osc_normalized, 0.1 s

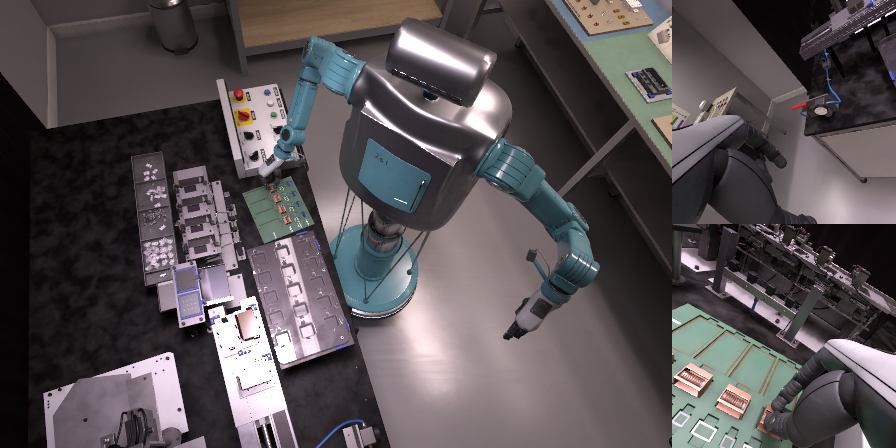R 175 -414 209, 14 20 -97, 83 -56 0, 0, tips 15 36 124, 16 56 126, 7 43 69. L 265 465 555, 0 0 -100, -100 -1 0, 39, tips 15 -10 124, 15 -84 125, 6 -44 74. Base. Camera 783 209 1634, -39 -22 -89, -58 81 6

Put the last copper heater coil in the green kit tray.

[0.000, 0.000, 0.019, 0.000, 0.000, 0.000, 0.82, 0.000, -0.008, -0.001, 0.000, 0.008, -0.002, 0.000, -0.002, 0.008, 0.000, 0.000, 0.000, 0.000, 0.000, 0.000, 0.18, 0.000, 0.000, 0.000, 0.000, 0.000, 0.000, 0.000, 0.000, 0.000, 0.000, 0.000, 0.000]
